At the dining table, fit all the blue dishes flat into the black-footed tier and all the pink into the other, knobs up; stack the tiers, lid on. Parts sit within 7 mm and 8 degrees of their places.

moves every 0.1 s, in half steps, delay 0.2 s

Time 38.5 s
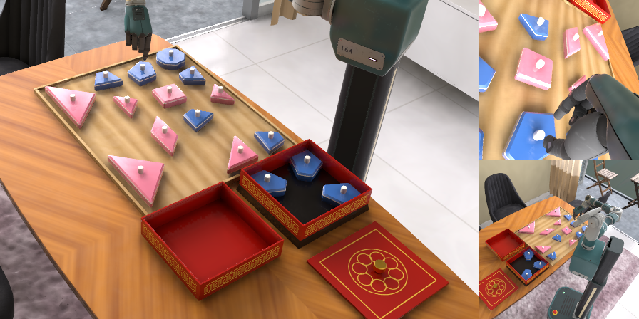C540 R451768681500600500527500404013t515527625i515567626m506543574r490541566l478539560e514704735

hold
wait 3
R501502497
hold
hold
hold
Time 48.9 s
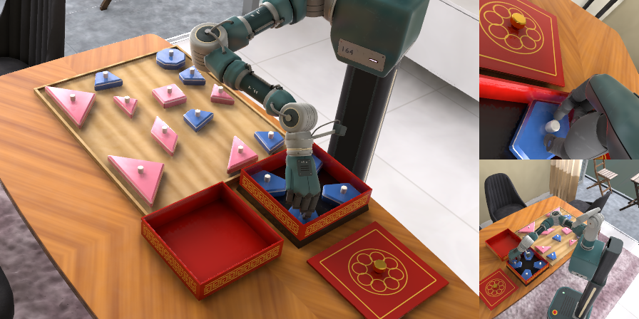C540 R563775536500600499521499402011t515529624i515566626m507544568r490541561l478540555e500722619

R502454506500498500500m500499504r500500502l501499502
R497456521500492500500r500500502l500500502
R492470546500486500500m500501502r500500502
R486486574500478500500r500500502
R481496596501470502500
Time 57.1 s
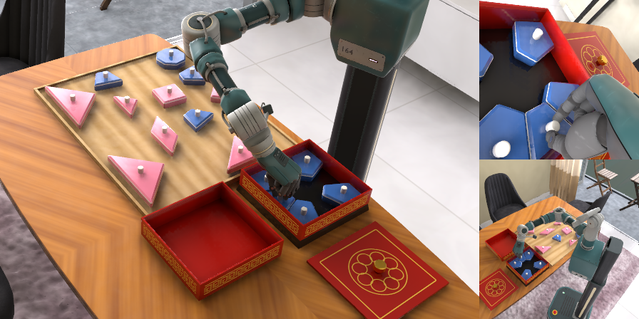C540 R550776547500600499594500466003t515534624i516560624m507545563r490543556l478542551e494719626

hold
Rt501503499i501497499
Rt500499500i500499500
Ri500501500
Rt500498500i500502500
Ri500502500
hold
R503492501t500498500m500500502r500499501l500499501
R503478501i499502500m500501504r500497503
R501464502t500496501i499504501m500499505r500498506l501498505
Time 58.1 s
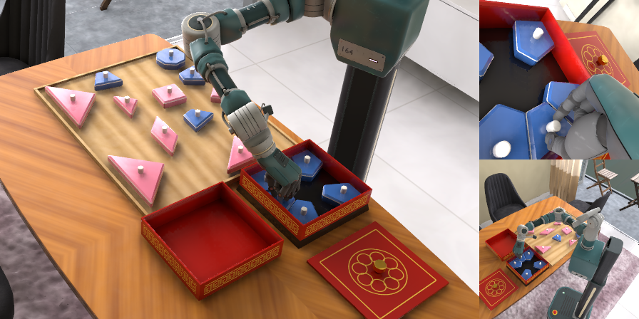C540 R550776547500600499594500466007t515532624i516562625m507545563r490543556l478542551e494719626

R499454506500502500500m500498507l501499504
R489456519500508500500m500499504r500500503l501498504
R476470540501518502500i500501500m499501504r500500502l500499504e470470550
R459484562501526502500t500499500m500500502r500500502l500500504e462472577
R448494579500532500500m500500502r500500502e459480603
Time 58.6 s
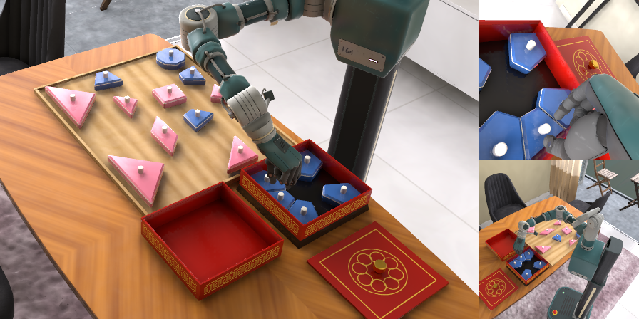C540 R547765551499600499592500460013t515528625i515566626m507544571r490540562l479539557e491714632

R444500586500536500500m500500502r500500502e463484616
R441502590502538499500m500500502r500500502e472486623
R441502590502538499500e481486629
R443502592500540500500e492482631
R443502592500540500500
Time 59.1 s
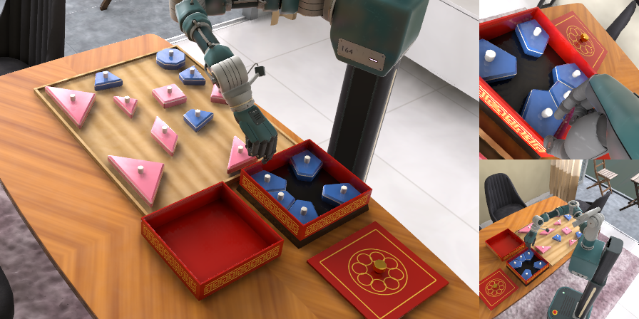C540 R532764573500600500574500433013t515527624i515567626m507544574r490540566l478539560e482710663

R441500590503538501500
R440502591503538501500
R440502591500538500500
R440502591500538500500
R441500590501538502500
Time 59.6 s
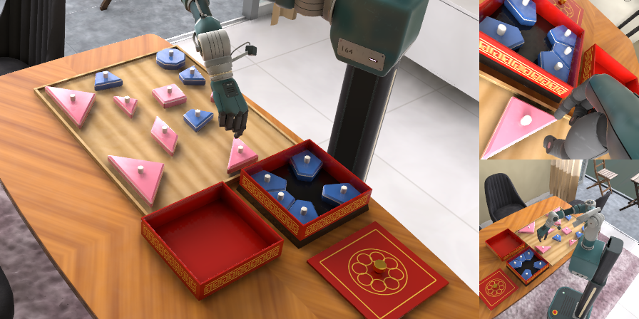C540 R517764595500600500548500412013t515527624i515567626m507544574r490540566l478539560e485707690

R441500590503538501500
R441500590502538499500
R445506585500536500500e567488590
R453514575501530502500
R466522555501522502500
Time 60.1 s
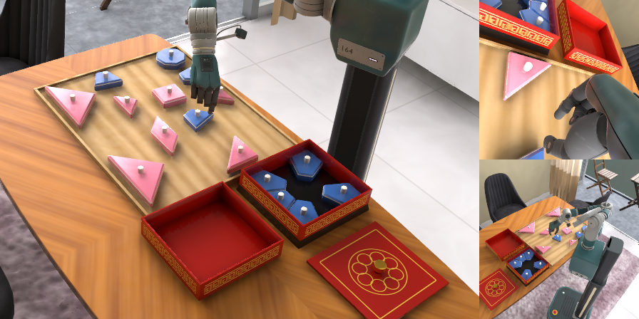C540 R502764619500600500515500401013t515527624i515567626m507544574r490540566l478539560e499702720

R480530532503514501500
R493528512
hold
R502506499
hold
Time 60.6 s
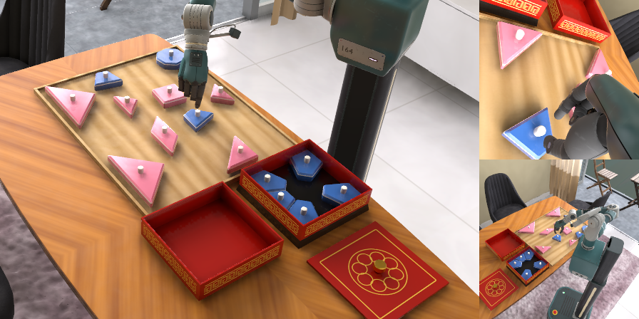C540 R495770629500600501501501400013t515527624i515567625m507544574r490540566l478539560e508700729

hold
R503508498498500501500
R503516498
R503526498
R503532498t500501500i500499500
R503532498t500505499i500495499r500500499l501500499
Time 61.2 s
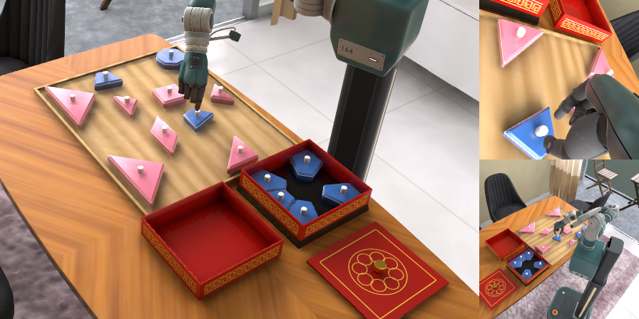C540 R495772629500600500501500400013t515527624i515567625m507544574r490540566l478539560e508700729

R504530500t500503500i500498500r500500501l501500500
R503522501i500498500r500500501
R502514499t501505499i501495499m500500499r500500499l500500499
R502506499t500499500i500499500m500500501r500501500l500499500
Rt500504499i500496499m500500499r500500499l500500499
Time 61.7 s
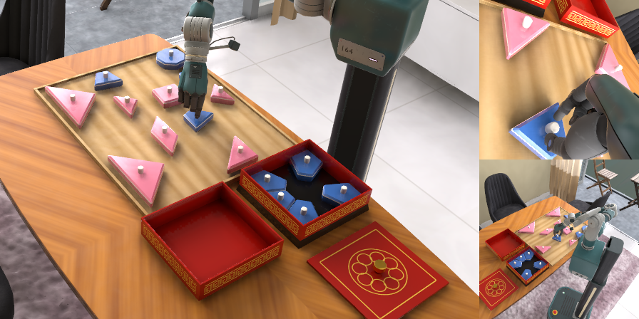C540 R495779629500600500501500400008t515531624i516563625m507544574r490540566l479539559e505700727

Rt500504499i500496499m500500497r500500497l500500498
Rt501507498i501494498r500500497l501500497
Ri501495499m500500497r500500497l501500497
Ri501495499m500500497r500500497
Rt500505499m500500497l500500498
Rt500506499m500500497r500500497l500500498
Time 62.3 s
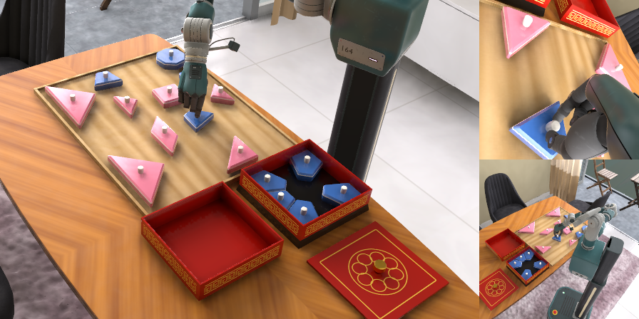C540 R495779629500600500501500400003t516534623i516560624m507544571r490540563l479539556e505700727

Rm500500497l500501498
Ri501494498m500500497r500501497l500501498
hold
Rt500507498m500500497l500501498
R503502498499500498500m500501498r500501499
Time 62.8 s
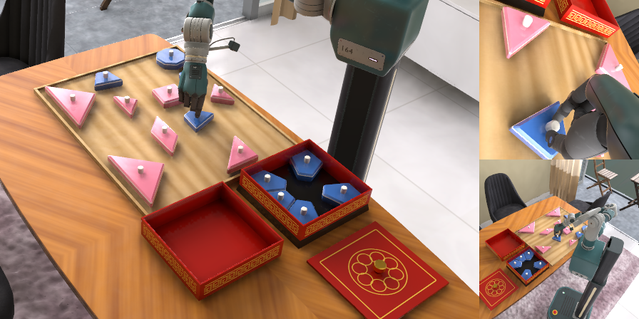C540 R495779629500600500501500400003t516534624i516559625m507544565r490540558l479540553e505700727

R504496500
R503484501
R502468499m500500499r499501499l500501499
R507448496500498500500e517504520
R513430491500496500500
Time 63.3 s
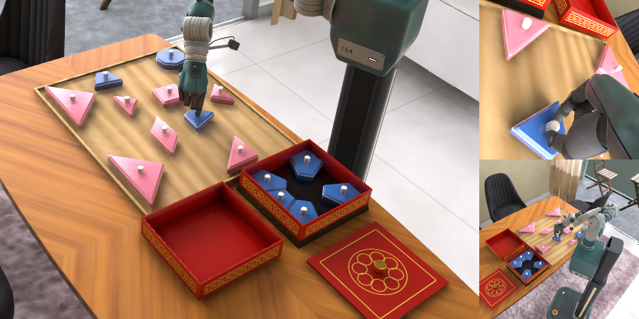C540 R495777629500600500501500400003t515534624i516559625m507545563r490542557l478541551e506700728

R533432481500488500500
R557446466500478500500
R576466451500470500500
R588484441500466500500
R595496437500464500500
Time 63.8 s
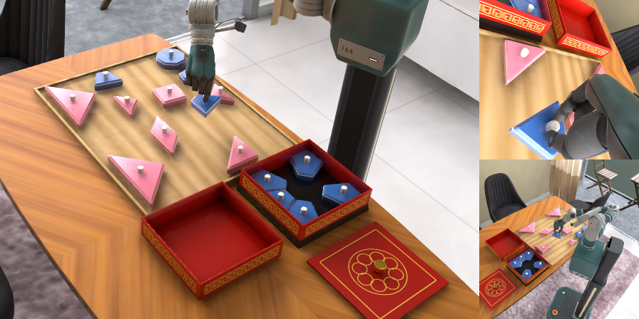C540 R502762625500600499510499400003t515534624i516559625m507545562r490542556l478542551e507701728

R596500438500462500500
R596500438500462500500
R597500440500462500500
R599502439500462500500e450512385
R599502439499462498500
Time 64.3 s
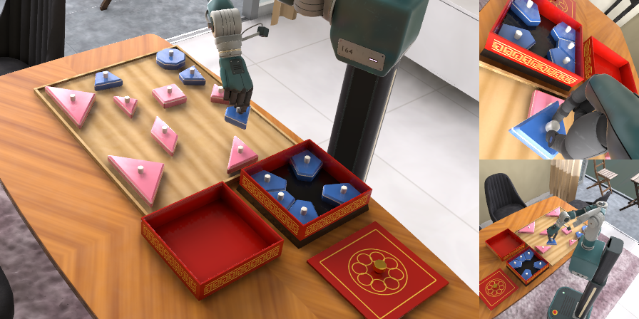C540 R527760608500600500545500411003t515534624i516559625m507545562r490542556l478542551e489706702

R596500438499462498500
R597500440500464500500
R598500442498464501500t502507498r500501500
R598500442497462499500e508502361
R598500442499462498500e518498365
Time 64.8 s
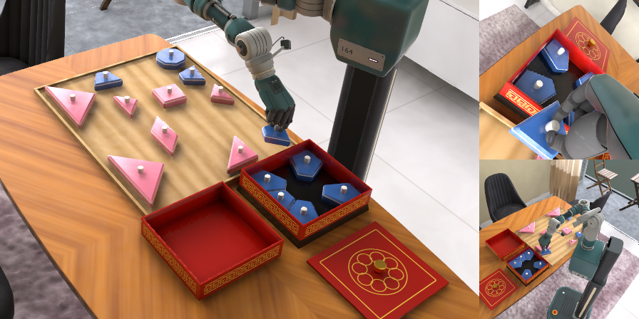C540 R552760592500600500573500431003t515534624i516559625m507545562r490542556l478542551e482710666

R595500441500464500500
R590502447500466500500
R579502454499470498500
R558508468497478499500
R535510480498486501500
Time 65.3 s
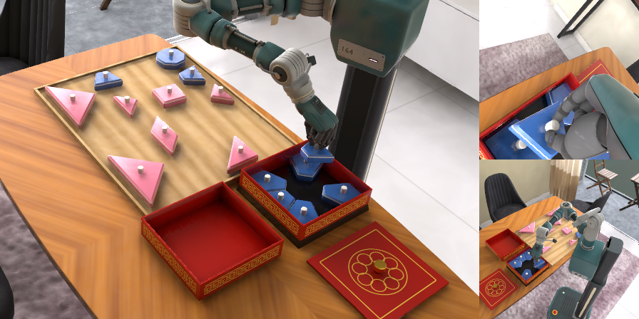C540 R576760577500600500591500459003t516534624i516559625m507545562r490543556l478542551e490711632

R516508492
R508504497
R503502501499500498500
hold
hold
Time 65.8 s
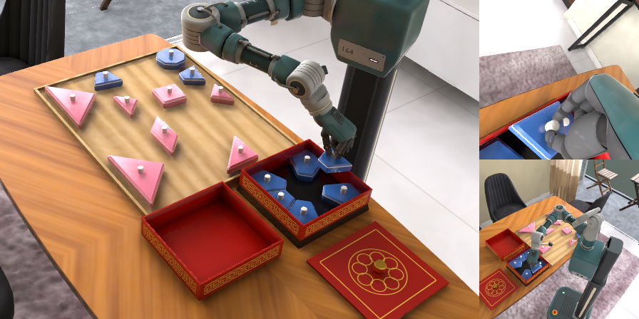C540 R582761573500600500594500467003t516534624i516559625m507545562r490543556l478542551e493713626

hold
hold
R503502501
hold
R504502502
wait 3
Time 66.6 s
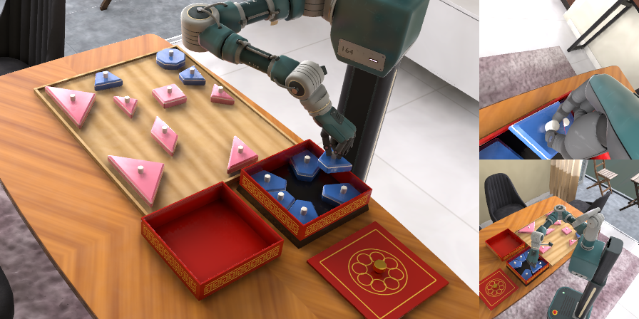C540 R582761573501600500594499467003t516534624i516559625m507545562r490543556l478542551e493713627

R500504500500498500500
R499506498500496500500
R497512499500494500500t500506498
R500518500
R500530500
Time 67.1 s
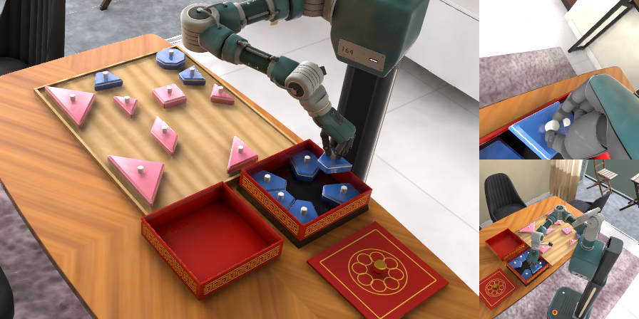C540 R582762573501600500595499468003t516534624i516559625m507545562r490543556l478542551e493714627

R502538499e499510503
R503542501e499510503
R503538501498500501500e501510502
R501534502e503510501
R501528502
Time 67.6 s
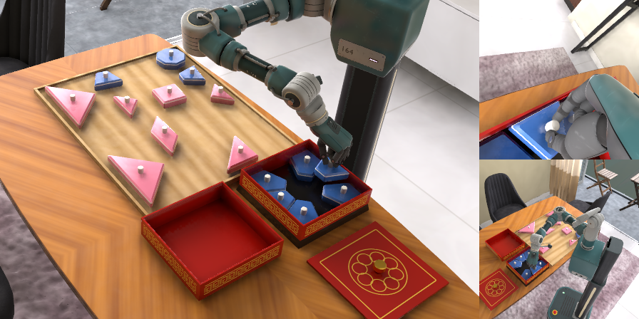C540 R581769572501600500595499470003t516534624i516559625m507545562r490543556l478542551e494717627

R503522501
R503516501
hold
hold
Rt500505499i500495499
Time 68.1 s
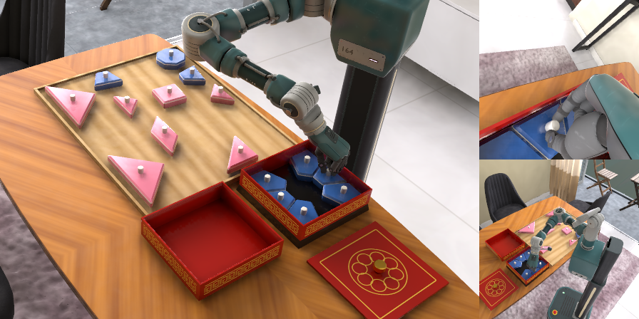C540 R581776573501600499595499470003t516534624i516559625m507545562r490543556l478542551e494720627

Rt500502500i500498500
Rt500499500i500501500
Rt500499500
Rt500498500i500502500
hold
Ri500501500
Rt500498500i500501500m500500502r500499502l500499501
R503500501t500498500i500502500m500499507r500500504l501497503
R503488501t499497500i499502500m500499505r500499504l500499504
R503472501t499496500i499504500m500498505r500497504l500499503
R498458501m499500505r500498504l501499506
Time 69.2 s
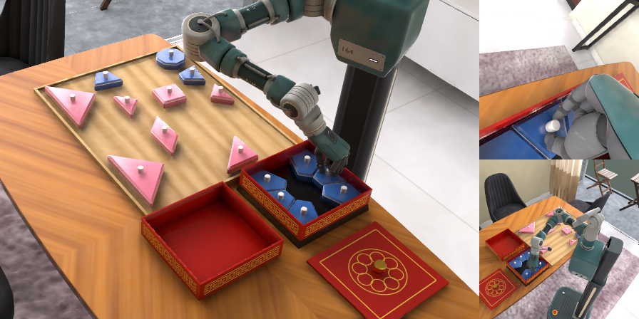C540 R581776573501600499595499470008t516531624i516563625m507544565r490542558l478541552e494720627

R491452501500502500500m499500505r500498504
R467462500500506500500m499501504r500500502
R439478501500510500500r500500502
R412490504500516500500e466482572
R397498507501520502500m500500501r500500502e464484585
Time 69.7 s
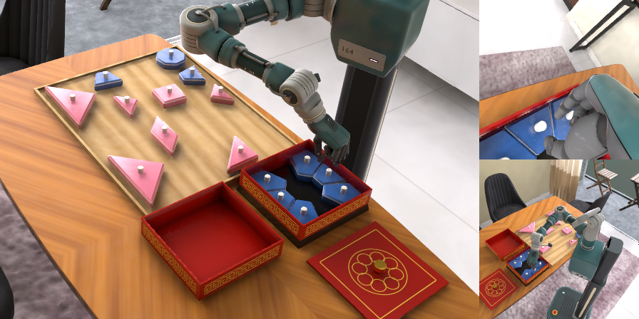C540 R576765572501600499594499467013t515527624i515567625m506543573r490540564l479539559e490715633

R391500511501522502500e471488588
R391502516501522502500e476490589
R393502519500522500500e480486591
R394502523500524500500
R395500529501526502500
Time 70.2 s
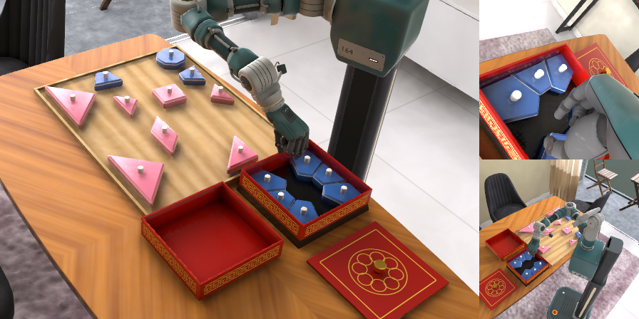C540 R549764575500600499587499450013t515527624i515567625m506543574r490540566l479539559e483712656

R397502536501526502500
R399502543500526500500
R402502551500528500500
R408500560501528502500
R411500565501528502500
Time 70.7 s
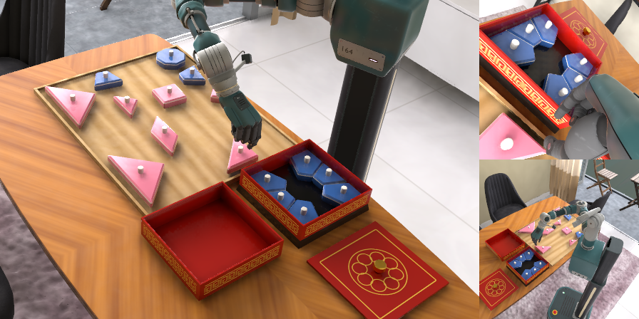C540 R523765583500600499574499433013t515527624i515567625m506543574r490540566l479539559e482711675

R419502574501528502500
R426500581501530502500
R436500589501530502500
R445500595500530500500
R452502600500528500500
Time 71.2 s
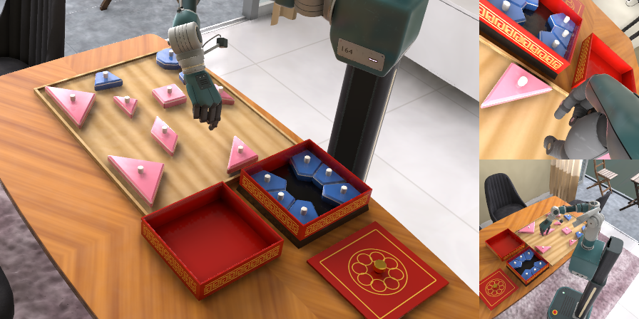C540 R499764603499600499552500414013t515527624i515567625m506543574r490540566l479539559e491705705

R460502604502528499500e561476591
R469502608503526501500e570480586
R477500608500526500500e577482583
R483500611500526500500e585482581
R491500611500524500500e589480571
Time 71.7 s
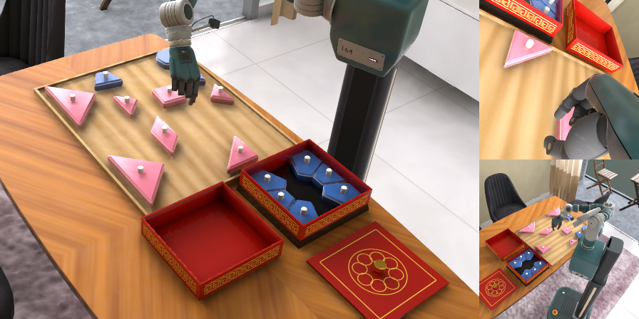C540 R487764630500600500528500404013t515527624i515567625m506543574r490540566l479539559e508699729

R496502612503524501500e594480565
R502502613503522501500
R506502613502522499500
R507504610502520499500
R507512600502518499500
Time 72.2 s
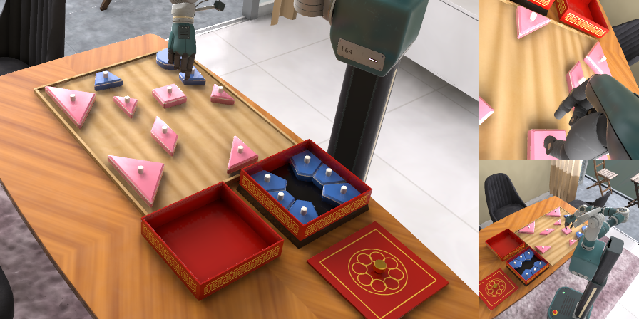C540 R485764657499600500508500400013t515527624i515567625m506543574r490540566l479539559e528695743

R510520586500516500500
R510528556500510500500
R506528527502506499500
R500520507
hold
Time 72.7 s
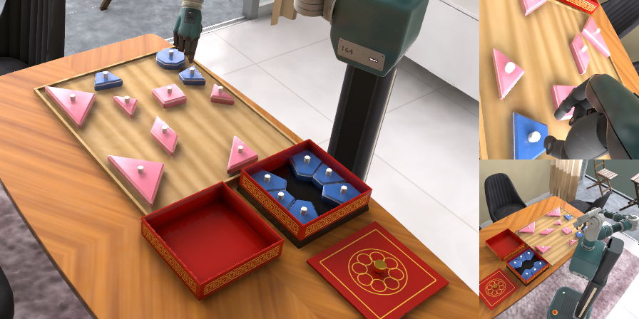C540 R488768681500600499493499400013t515527624i515567625m506543574r490540566l479539559e549696751

hold
hold
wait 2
R500502496
hold
hold
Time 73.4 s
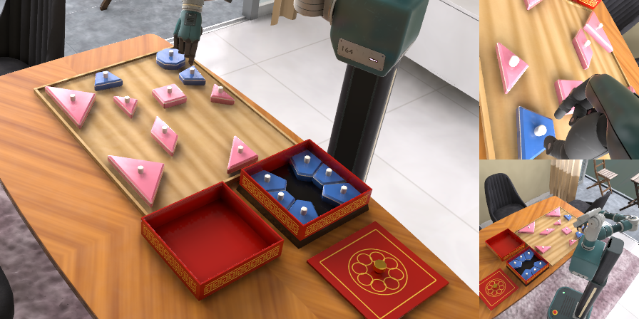C540 R488770682500600500492500400013t515527624i515567625m506543574r490540566l479539559e548696751

hold
R502508496
R502516496501500502500t500501500i500499500
R502526496t500503500i500497500r500501499
R502532496t500501500i500499500r500501500
R502532496t500501500i500498500
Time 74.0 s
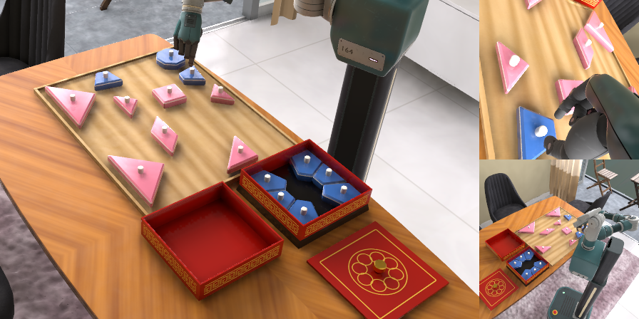C540 R488772682500600500492500400013t515527624i515567625m506543574r490540566l479539559e547696751

R501528497t501505499i501495499m500500498r500500498l500501498
R502522499t500503500i500496500m500500501r500499500l500500501
R499514498i500498500m500501500l500500501
R501508497t500504499i500496499m500500498r500500498l500500499
Rt501507498i501493498r500500497l501500497
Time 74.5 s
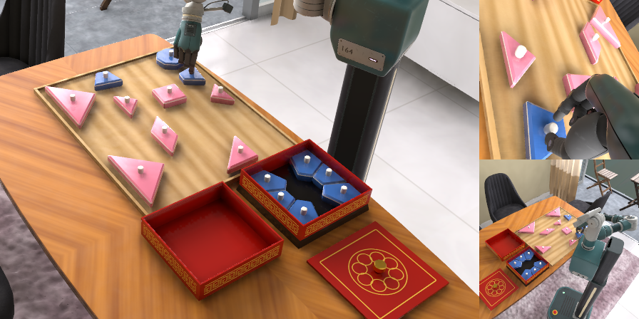C540 R488779681500600500492500400006t515531624i516562625m506543574r490540565l479539559e545698750

Rm500500497r500500497
Rm500500497r500500497l501501497
Rt500505499m500500497r500500497l501500497
Rm500500497
Rm500500497r500500497l500500498
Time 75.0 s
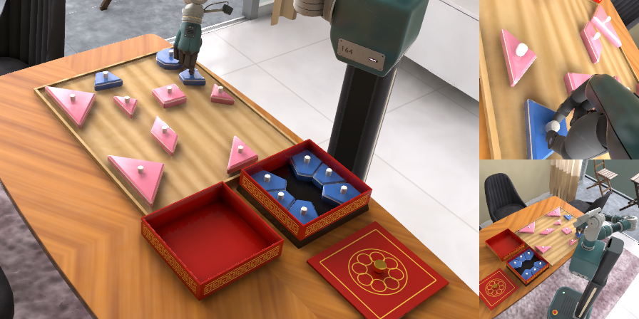C540 R488779681500600500492500400003t515534623i516559624m506544570r490540562l479539556e545698750

Rm500500497l500500498
Ri500495499m500500497r500501498
Rm500500497r500501498l500501498
Rm500501498
R500500500
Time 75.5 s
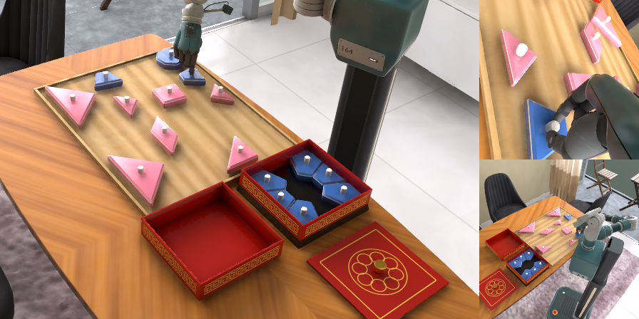C540 R488779681500600500492500400003t515534623i516559624m506544565r490540558l479539553e545698750

R500496500t501506499m500501499r499501499l500501499
R502484499499500498500
R502468496
R500448493500498500500t500506498i501493498r500502500l500501500
R495434482500494500500
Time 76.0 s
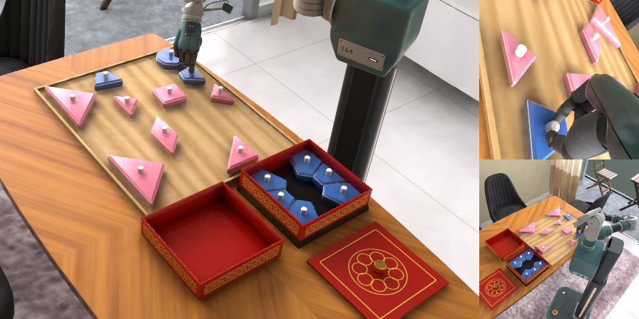C540 R488777681500600500492500400003t515534624i516559625m506545563r490541556l478541551e546698750

R490436454500488500500
R480448425500480500500
R475466402500474500500
R476482389500470500500
R483492385500466500500
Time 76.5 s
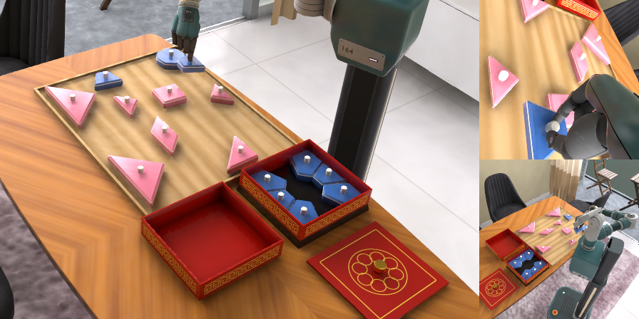C540 R486762673500600500501500400003t515534623i516559625m506545563r490543556l478542551e541694749

R486498383500464500500
R495500385500462500500
R502500385500462500500
R511500388498462501500
R518502395498462501500
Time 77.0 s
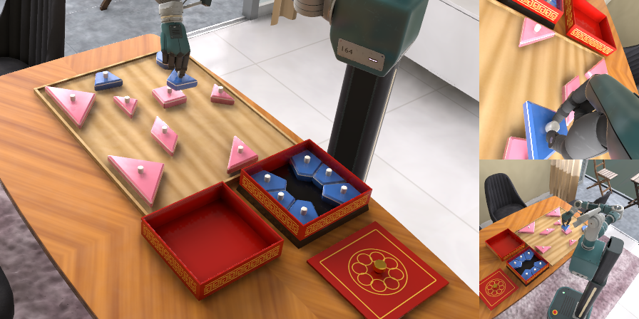C540 R481760644500600500532500405003t515534623i516559625m506545563r490543556l478542551e512698733

R527500402498462501500
R534500405500462500500
R542500411500460500500
R550500415498460501500
R559500422498462501500e465508413
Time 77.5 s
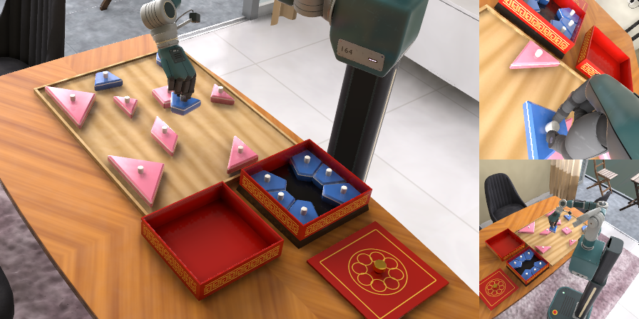C540 R485760617500600500563500422003t515534623i516559625m506545563r490543556l478542551e493704709

R568500428498462501500
R575498432498462501500
R583502437500460500500
R591502441500460500500
R598500446500462500500e493504412
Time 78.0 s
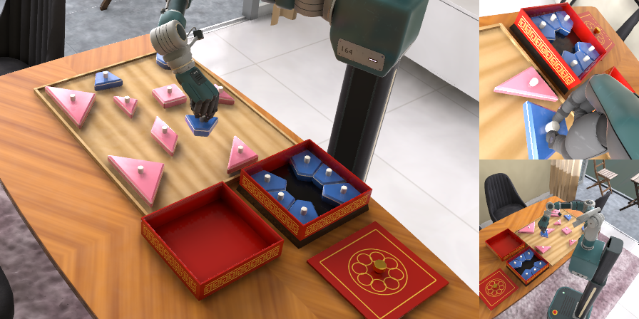C540 R503759594500600500588500452003t515534623i516559625m506545563r490543556l478542551e483709681

R606498453500464500500e498498408
R609500458500464500500
R611500466500464500500
R610500472500466500500
R605502478499470498500
